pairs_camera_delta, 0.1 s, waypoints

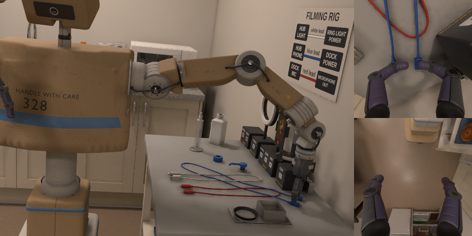R -424 -18 796, -11 96 26, 99 7 15, 126, tips 0 -74 146, 0 74 147. L 381 257 1221, -9 95 30, 48 -23 85, 17, tips 0 17 130, 0 -16 130. Base. Camera 533, 11 -96 -26

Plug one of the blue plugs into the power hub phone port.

R: position x=+0 y=+0 z=+0 | L: position x=+0 y=+0 z=+0 rotation rx=-0.1 ry=+0.0 rz=+0.1 grip=+1 thumb thumb_x=+0 thumb_y=+0 thumb_z=+1 index index_x=+0 index_y=-1 index_z=+0 | base forward=+0 left=+0 turn_left=+0.0
